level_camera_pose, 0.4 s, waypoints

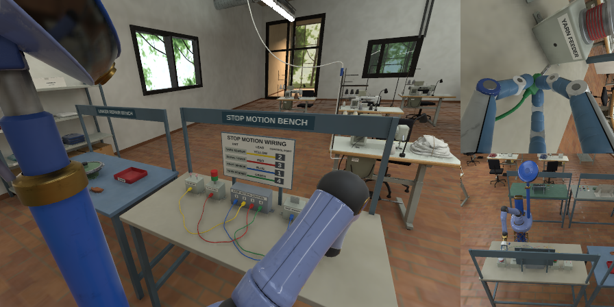R 387 683 683, 38 59 71, 90 -41 -14, 9, tips 0 -15 144, 7 2 143, -13 8 145. Base. Camera 1604, -2 37 93, 100 5 0
R597671421538559571590459486009t500500500i500500500m500500500 B500500500

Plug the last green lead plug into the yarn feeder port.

R598672427538562569590460487000t498517489i498500499m518479484
